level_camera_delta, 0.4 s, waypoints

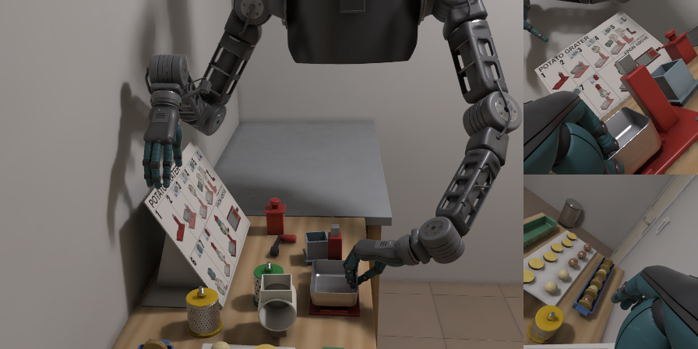R -213 431 1119, 0 100 0, -14 0 -99, 96, tips 15 -12 123, 21 106 124, 4 106 125, -13 107 122. L 181 697 1093, -39 91 16, 84 42 -34, 0, tips 17 -40 123, 22 -53 126, 5 -50 125, -12 -46 121. Base. Camera 749, -2 37 93, 100 5 0

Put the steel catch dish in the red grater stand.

R500500500 L501510500t502470485i497522489m500507496r501505498
